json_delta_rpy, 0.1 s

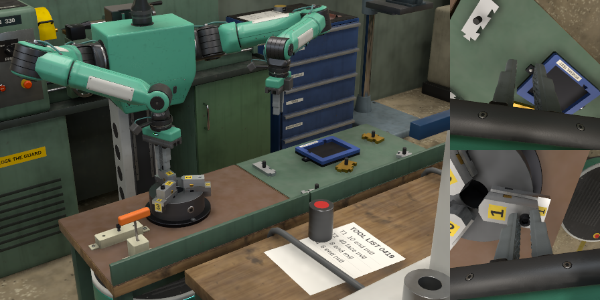R 583 -151 123, 0 0 -100, -88 -47 0, 12. L 501 292 183, -1 0 -100, -59 81 0, 20. Camera 2176 -731 937, -82 40 -42, 45 89 -3

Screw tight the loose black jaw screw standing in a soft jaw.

{"right": {"position": {"x": 0.0, "y": 0.1, "z": 0.0}, "rotation": {"roll": 0.0, "pitch": 0.1, "yaw": -8.8}, "grip": 0.25}}
